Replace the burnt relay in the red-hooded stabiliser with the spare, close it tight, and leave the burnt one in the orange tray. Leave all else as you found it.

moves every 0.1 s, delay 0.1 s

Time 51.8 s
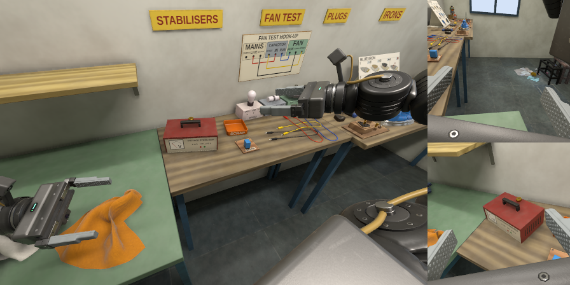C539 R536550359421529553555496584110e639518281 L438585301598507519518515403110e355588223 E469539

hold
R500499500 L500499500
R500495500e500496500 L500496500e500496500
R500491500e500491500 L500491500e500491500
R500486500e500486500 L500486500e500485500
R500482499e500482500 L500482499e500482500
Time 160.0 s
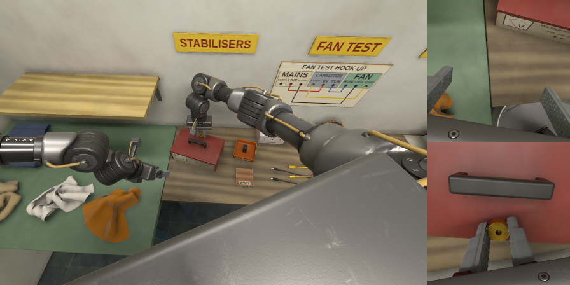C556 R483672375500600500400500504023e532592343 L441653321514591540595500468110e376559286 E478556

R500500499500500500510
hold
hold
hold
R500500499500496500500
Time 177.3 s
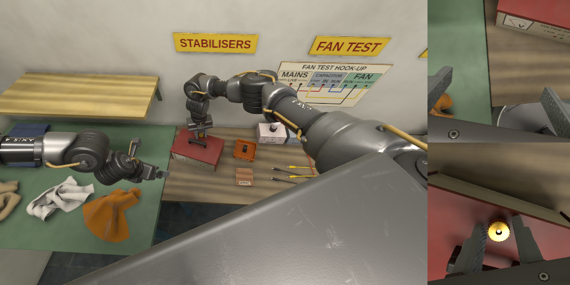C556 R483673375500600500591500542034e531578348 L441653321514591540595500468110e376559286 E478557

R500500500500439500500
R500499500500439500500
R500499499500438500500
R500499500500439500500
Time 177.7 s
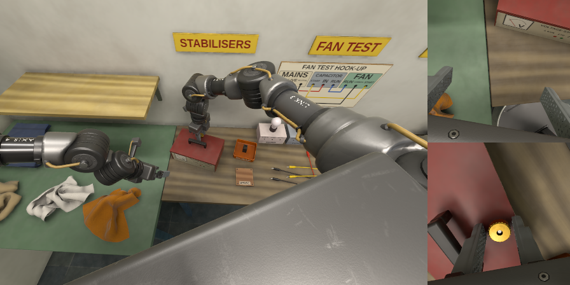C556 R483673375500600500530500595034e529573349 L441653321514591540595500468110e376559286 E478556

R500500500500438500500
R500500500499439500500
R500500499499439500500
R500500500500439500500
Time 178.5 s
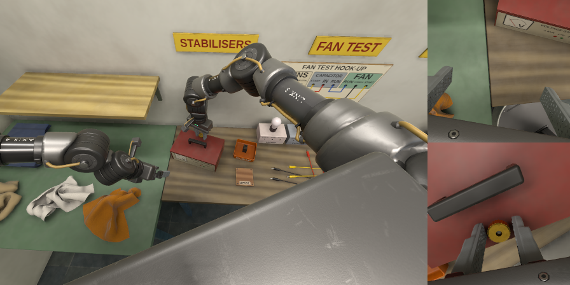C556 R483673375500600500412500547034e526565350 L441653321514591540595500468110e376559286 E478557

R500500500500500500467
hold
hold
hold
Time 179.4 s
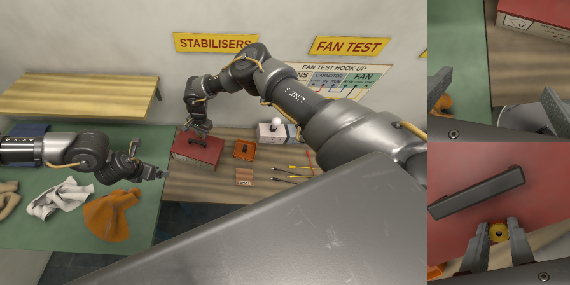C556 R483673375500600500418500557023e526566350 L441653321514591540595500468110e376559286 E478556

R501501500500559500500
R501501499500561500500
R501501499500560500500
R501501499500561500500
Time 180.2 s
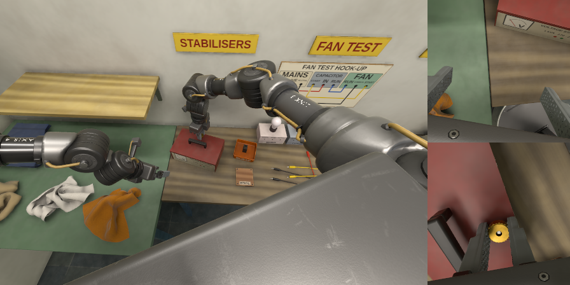C556 R483673375500600500561500579023e531577349 L441653321514591540595500468110e376559286 E478556

R500501498500561500500
R500501498499561500500 L500499499
R500501498500560500500
R500501498500561500500
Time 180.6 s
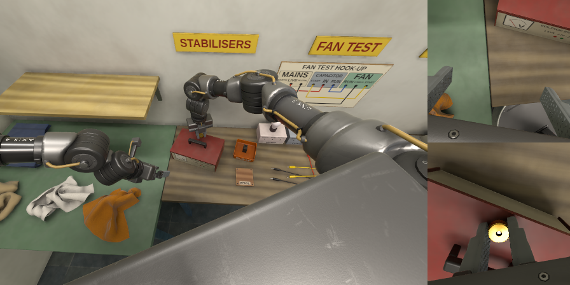C556 R483673375500600500600500510023e531581347 L441653321514591540595500468110e376559286 E478556

R500501498500561500500
R500501498500560500500
R499501498500560500500
R499501498500561500500
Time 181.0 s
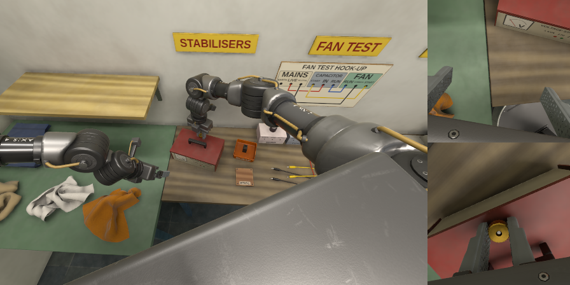C556 R483673375500600500575500433023e532586346 L441653321514591540595500468110e376559286 E478556

R499501498500561501500
R499501498500560501500
R499500499500560500500
R499500499500561500500
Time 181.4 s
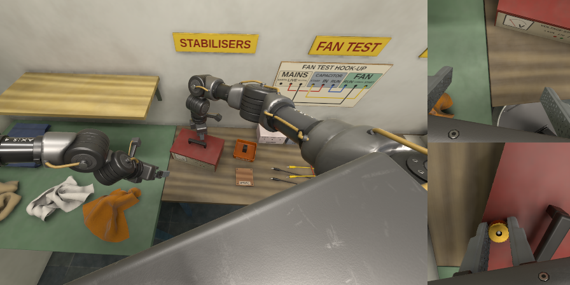C556 R483673375500600500502500400023e532589344 L441653321514591540595500468110e376559285 E478556

R499500499500561500500
R499500499500561500500
R499500499500561500500 L500500500
R499500500500561500500
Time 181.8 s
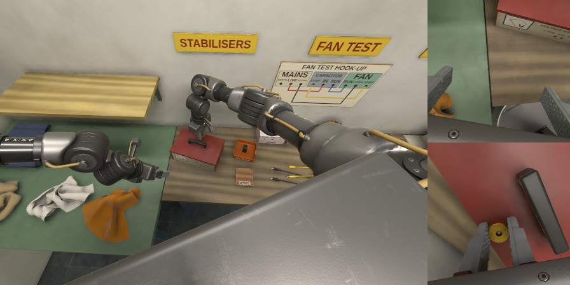C556 R483673375500600500428500430023e532592342 L441653321514591540595500468110e376559286 E478557

R499500500500562500500
R499500500500551500500
R500500499500530500500
hold
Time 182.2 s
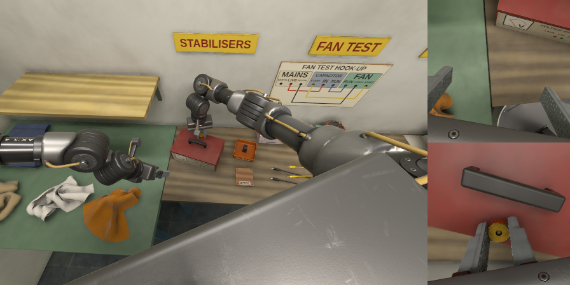C556 R483673375500600500400500494024e531594341 L441653321514591540595500468110e376559286 E478557

hold
hold
R500500500500500500522
hold
hold
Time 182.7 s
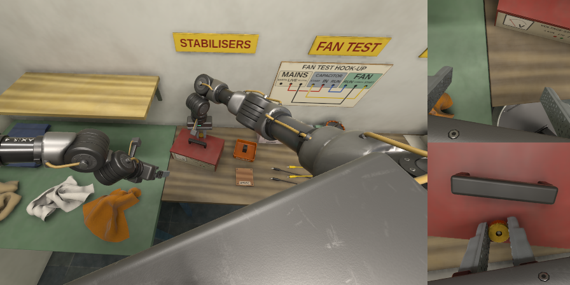C556 R483673375500600500400500499023e531595341 L441653321514591540595500468110e376559286 E478556

hold
hold
R500500500
R499497501501499500500e502493504
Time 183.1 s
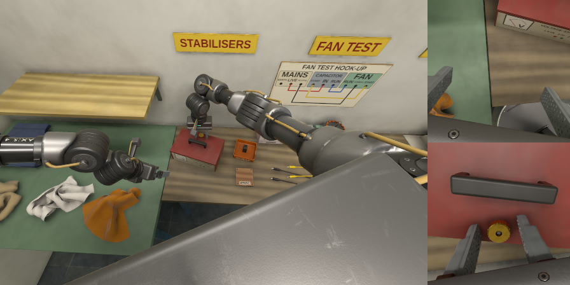C556 R483673375500600500400500499045e531595341 L441653321514591540595500468110e376559286 E478556

R499493501501497500500e503485509
R500485500501494500500e507476514
R502477498500490500500e510472516
R505472494501487501500e518472518
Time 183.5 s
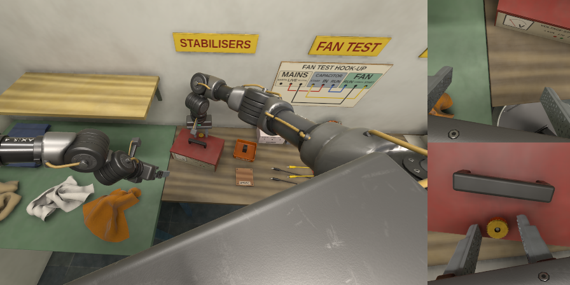C556 R483670375500600501400500493045e534587346 L441653321514591540595500468110e376559286 E478557

R508471488504485502500e530478516
R513474481507485503500e541483514
R518476475510485504500e547484512
R520479471511486505500e546481511
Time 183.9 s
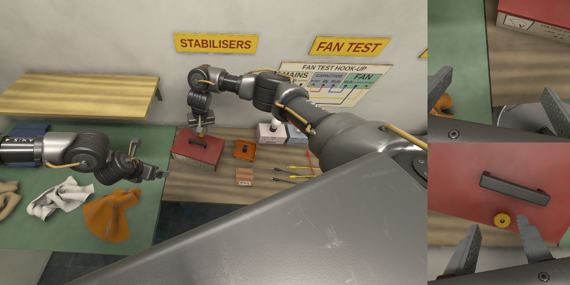C556 R486659370496600508404499474045e548579352 L441653321514591540595500468110e376559286 E478556

R519480471511487506500e540477509
R515484475508489505500e530480506
R510488482506492504500e520483504
R505493490503496502500
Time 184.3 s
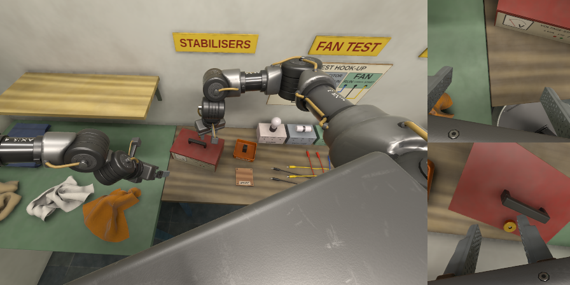C556 R493652359487597520409497458045e560571355 L441653321514591540595500468110e376559286 E478556

R502496496501498501500
hold
hold
hold
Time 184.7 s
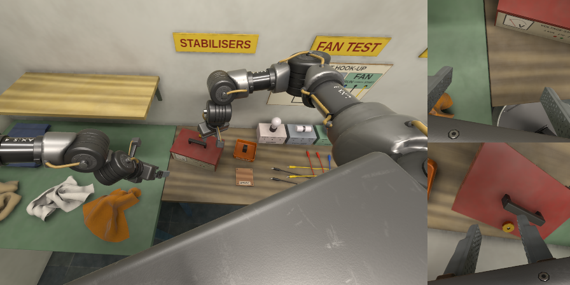C556 R494650357485597521411496455045e562570355 L441653321514591540595500468110e376559286 E478556

hold
hold
hold
hold
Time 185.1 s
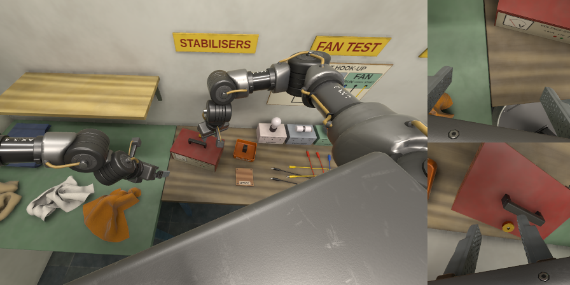C556 R494650358485597521411496455045e562570355 L441653321514591540595500468110e376559286 E478557

hold
R500500500
hold
hold
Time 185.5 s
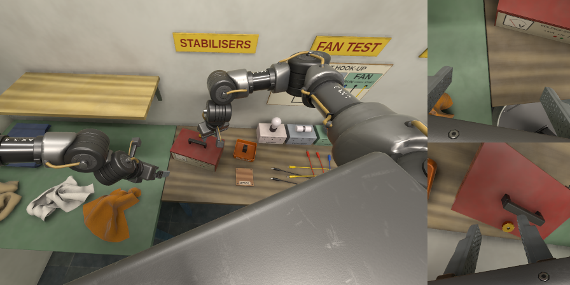C556 R494650358485597521411496455045e562570355 L441653321514591540595500468110e376559286 E478556

done
